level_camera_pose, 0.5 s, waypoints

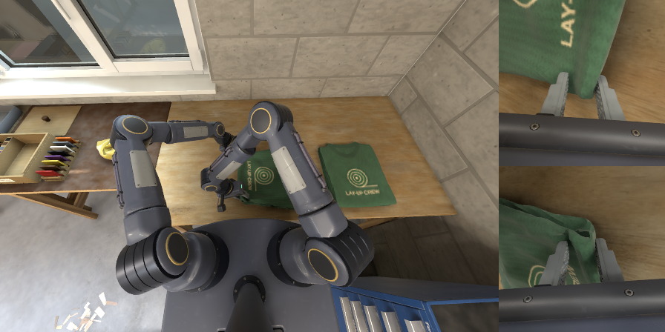R -27 784 275, 50 87 2, -87 50 -3, 30. L -35 783 502, 50 87 2, -87 50 -4, 30. Base. Head -2 61. Camera 1584, 0 88 48, 100 0 0
R493696319550587502413550497030 L491696376550587502413550496030 B500500500 E500500

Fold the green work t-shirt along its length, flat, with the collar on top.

R487680319548588501413548489030 L484683375548588502413547487030
